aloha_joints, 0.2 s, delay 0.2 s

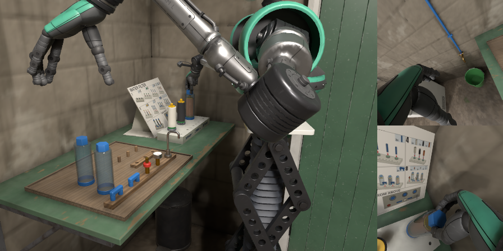R joints -5 50 43 73 23 -72 29, 297 -781 214, 1 0 -100, 35 -94 0, 33, tips 15 24 124, 23 72 125, 6 72 125, -10 40 64, -21 39 58. L joints 21 70 16 112 72 -96 15, 418 426 462, 0 0 -100, -100 0 0, 96, tips 15 12 123, 21 -106 124, 4 -106 125, -13 -107 122, -28 -104 102. Torso joints 433. Base. Camera 173 944 542, 7 -95 -30, -100 -8 1
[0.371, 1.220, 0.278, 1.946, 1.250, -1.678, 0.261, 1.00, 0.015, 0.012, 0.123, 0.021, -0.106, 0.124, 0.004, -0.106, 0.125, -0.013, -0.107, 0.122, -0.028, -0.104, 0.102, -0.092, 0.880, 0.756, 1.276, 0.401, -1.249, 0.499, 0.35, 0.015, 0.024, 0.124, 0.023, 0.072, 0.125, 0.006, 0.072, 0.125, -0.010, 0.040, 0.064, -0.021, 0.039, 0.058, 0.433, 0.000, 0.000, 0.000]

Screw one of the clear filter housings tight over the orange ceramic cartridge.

[0.372, 1.220, 0.276, 1.946, 1.250, -1.677, 0.262, 1.00, 0.015, 0.012, 0.123, 0.021, -0.106, 0.124, 0.004, -0.106, 0.125, -0.013, -0.107, 0.122, -0.028, -0.104, 0.102, -0.099, 0.882, 0.766, 1.272, 0.428, -1.235, 0.454, 0.18, 0.016, 0.047, 0.117, 0.022, 0.062, 0.123, 0.006, 0.063, 0.122, -0.010, 0.041, 0.059, -0.021, 0.040, 0.054, 0.433, 0.000, 0.000, 0.000]
